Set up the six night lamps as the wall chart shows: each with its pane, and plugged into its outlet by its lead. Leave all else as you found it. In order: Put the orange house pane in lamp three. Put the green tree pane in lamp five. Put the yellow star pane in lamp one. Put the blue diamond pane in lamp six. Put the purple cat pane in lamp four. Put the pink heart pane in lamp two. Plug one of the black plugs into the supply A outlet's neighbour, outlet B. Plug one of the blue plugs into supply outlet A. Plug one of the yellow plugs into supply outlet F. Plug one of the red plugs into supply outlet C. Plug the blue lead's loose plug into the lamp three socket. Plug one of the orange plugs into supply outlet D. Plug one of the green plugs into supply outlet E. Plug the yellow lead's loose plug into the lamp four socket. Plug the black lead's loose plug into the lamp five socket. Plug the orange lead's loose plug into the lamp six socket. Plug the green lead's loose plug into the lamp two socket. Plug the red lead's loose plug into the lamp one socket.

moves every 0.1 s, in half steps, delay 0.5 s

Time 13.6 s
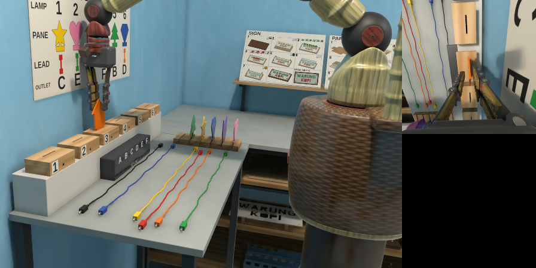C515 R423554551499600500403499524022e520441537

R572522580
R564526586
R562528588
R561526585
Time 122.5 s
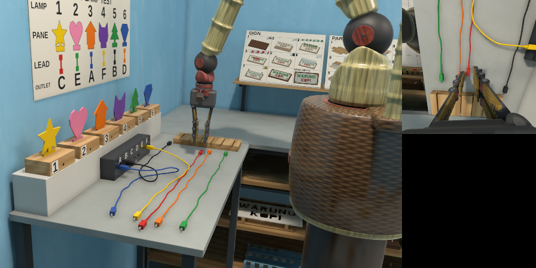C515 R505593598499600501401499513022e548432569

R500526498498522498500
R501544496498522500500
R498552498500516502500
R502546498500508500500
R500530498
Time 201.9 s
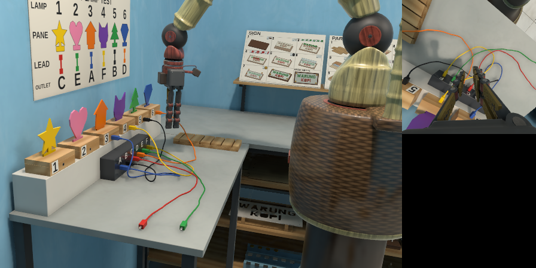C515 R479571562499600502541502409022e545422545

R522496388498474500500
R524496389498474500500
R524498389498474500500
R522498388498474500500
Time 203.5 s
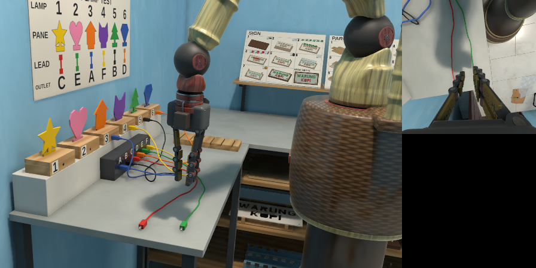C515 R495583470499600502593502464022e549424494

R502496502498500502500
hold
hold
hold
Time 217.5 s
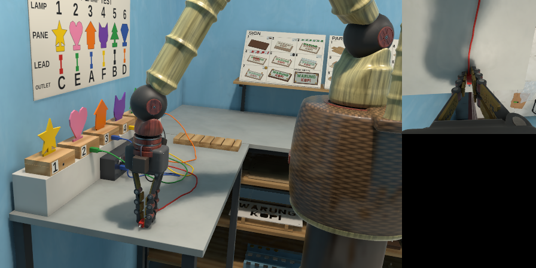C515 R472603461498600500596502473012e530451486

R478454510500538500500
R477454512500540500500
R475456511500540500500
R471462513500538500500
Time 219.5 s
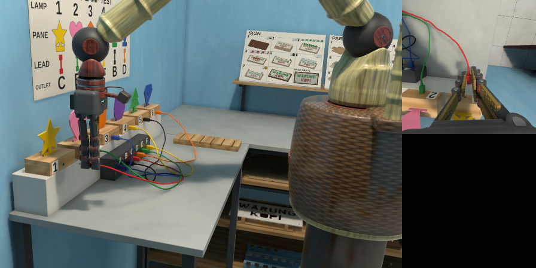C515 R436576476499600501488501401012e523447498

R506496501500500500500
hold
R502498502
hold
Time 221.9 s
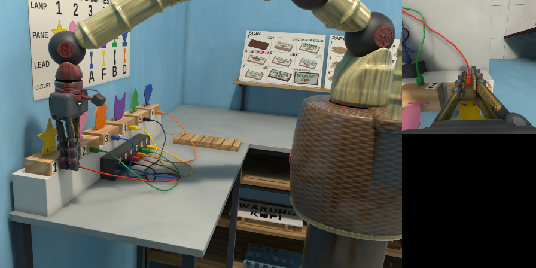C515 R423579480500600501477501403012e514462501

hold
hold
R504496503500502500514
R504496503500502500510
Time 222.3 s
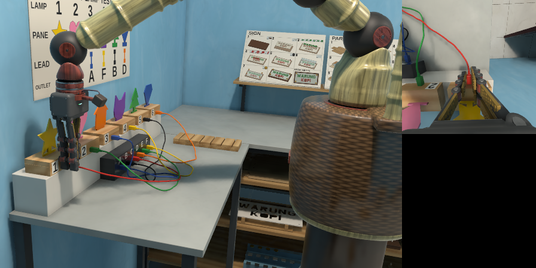C515 R423579480499600501477500403012e515461501

hold
hold
hold
hold
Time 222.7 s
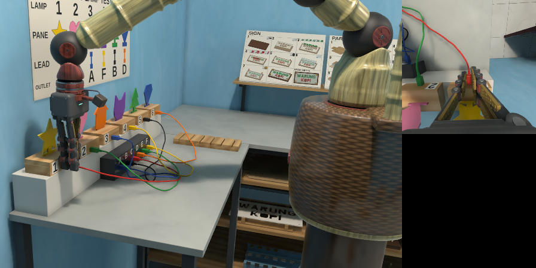C515 R423579480499600501477500403012e515460500

R504496501
hold
hold
hold
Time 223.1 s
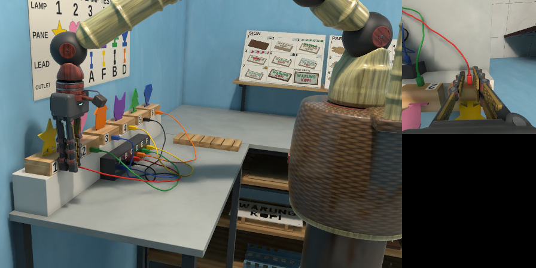C515 R423579480499600501476501403022e515460501

hold
hold
R504494501
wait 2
R504496503
hold
R505490503
R510464500
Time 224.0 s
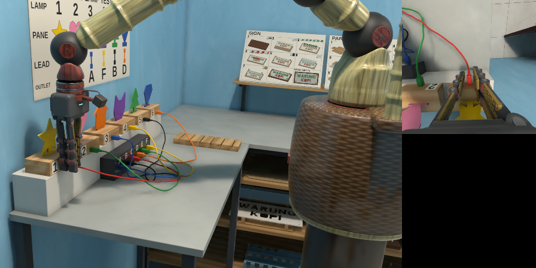C515 R423579480499600501476501403022e515460500

R521434498
R545416497
R572420498500500500538
R594438508
R606456521
R611472528
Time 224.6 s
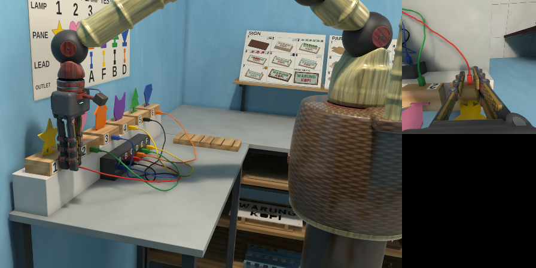C515 R424577480499600501476501403022e516457501

R610478530
R612480532
R612478532
R610478532
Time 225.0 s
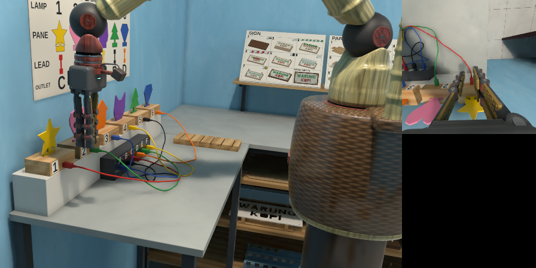C515 R437562479497600501476500403022e527438501

R604480531
R583484525
R558488518
R529494508
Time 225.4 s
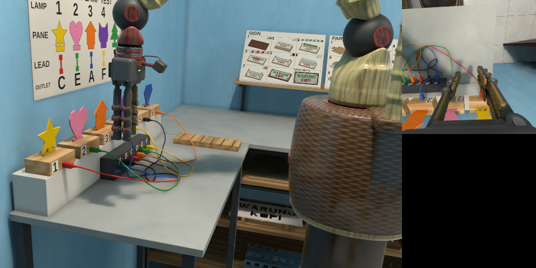C515 R460557485497600500476500403050e541422505

R511498504
hold
hold
hold
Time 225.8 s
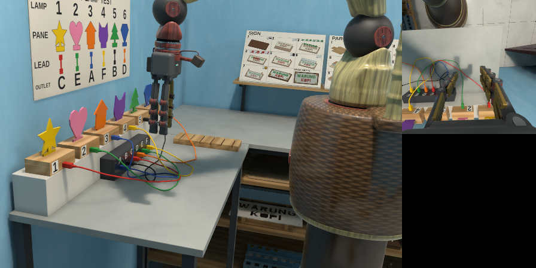C515 R481553490497600500476500403060e555411509

hold
hold
hold
hold
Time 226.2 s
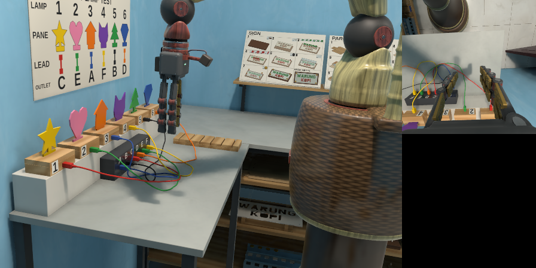C515 R484553491499600501476500403060e557409509

hold
hold
hold
hold
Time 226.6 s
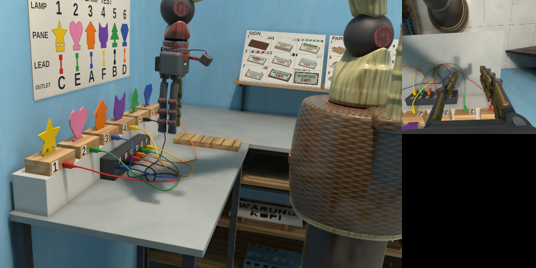C515 R484553491499600501476500403060e557409509

hold
hold
hold
hold
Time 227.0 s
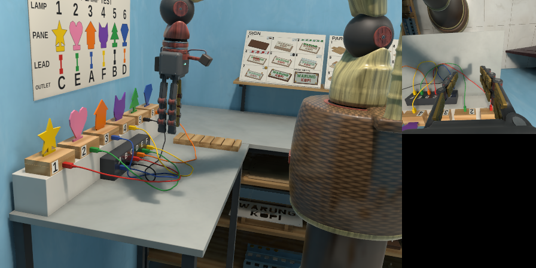C515 R484553491499600501476500403060e557409509

hold
hold
hold
hold
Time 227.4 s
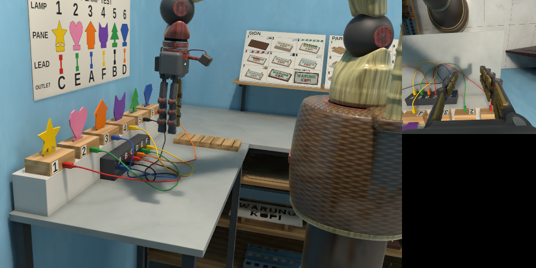C515 R484553491499600501476500403060e557409509

done
